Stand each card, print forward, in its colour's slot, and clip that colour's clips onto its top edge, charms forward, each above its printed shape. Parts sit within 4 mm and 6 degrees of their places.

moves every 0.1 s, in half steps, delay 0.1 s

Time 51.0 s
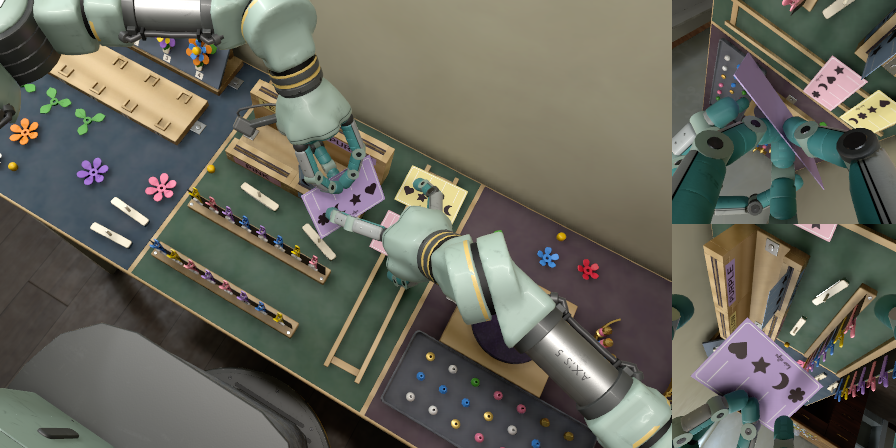C569 R526670316470580552431520430136t500424647i566538647m434538646e584621228 L509662330532585458459553574000t500508646i506495646m494496646e420610345

R524518514468536495500 L509496536526544500500
R524518514468536495500 L507496538526542500500
R525520515468538495500 L507496538526542500500
R524522514469538497500 L507494538526542500500
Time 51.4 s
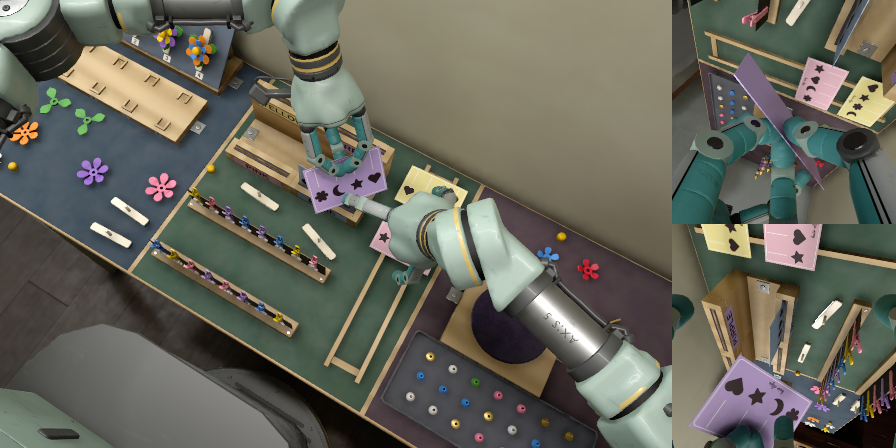C569 R530673318482589541418509443135t500424647i566538647m434538646e582618236 L511662337522590463479541589000t500508646i506495646m494496646e429605343

R523526515469538497500 L509494536526544500500
R521532514469536497500 L507494538526542500500
R521540514471536496500 L507496538526542500500
R520552512471536496500 L506496536526542500500
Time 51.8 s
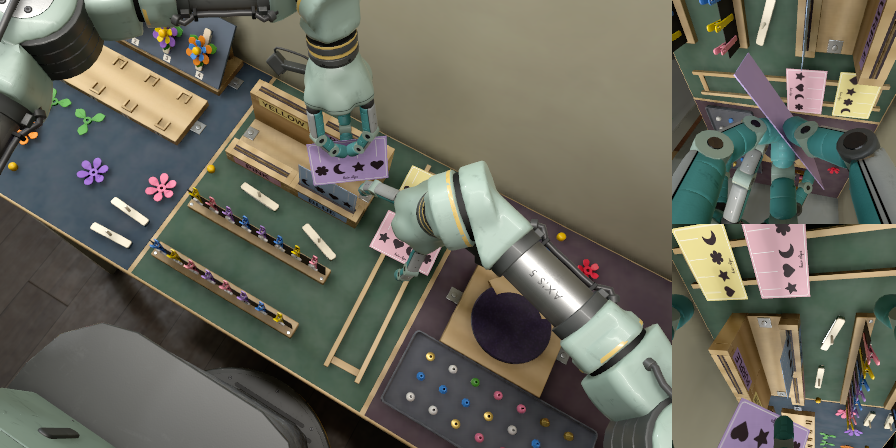C569 R535678321491596528408502461135t500424647i566538647m434538646e578616245 L512662343514595472502528596000t500508646i506495646m494496646e436600340

R517564512471538496500 L506498536526542500500
R513584510469536497500 L508498535524542501500
R509598508471534496500 L507496538524542501500
R503596503476528496500 L508498542526542500500
